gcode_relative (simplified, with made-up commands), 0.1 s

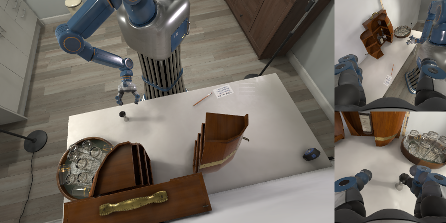R 116 -480 167, 53 -72 -44, -79 -61 6, 69, tips 0 -47 116, 15 45 117, -15 45 117. L 381 96 717, -3 -87 -50, -98 12 -16, 115, tips 0 72 116, 15 -71 117, -15 -71 117. Camera 599 -697 994, -27 31 -91, 83 55 -6

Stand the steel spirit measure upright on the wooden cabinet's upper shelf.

T1 G91 G1 X-11.3 Y-1.1 Z-16.3 A-1.5 B-2.8 C-2.0 S69.6
